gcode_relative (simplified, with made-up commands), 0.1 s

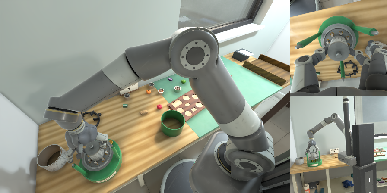R 545 344 178, 0 1 -100, 55 83 0, 59, tips 0 -43 175, 30 96 176, 0 40 178, -30 96 176. Camera 184 353 767, 48 -50 -72, -74 -67 -4

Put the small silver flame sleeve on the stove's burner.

G91 G1 X0.0 Y0.5 Z0.4 A0.0 B0.0 C0.0 S57.2
M100 (thumb) 0.0 -15.0 2.7
M100 (middle) 0.0 22.1 4.9
